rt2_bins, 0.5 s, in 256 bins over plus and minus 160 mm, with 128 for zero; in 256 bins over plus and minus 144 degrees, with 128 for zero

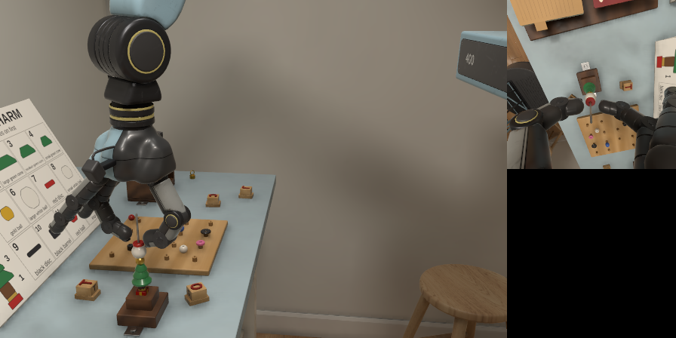R 682 102 926, 3 -1 -100, 94 -35 4, 23, tips 0 -24 158, 30 122 159, 0 22 160, -30 122 159. Base. Camera 482 778 1261, 4 -95 -31, -100 -4 0

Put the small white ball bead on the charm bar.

0 124 117 145 128 128 128 215 128 128 128 128 128 128 128 128 128 128 129 127 128 128 128
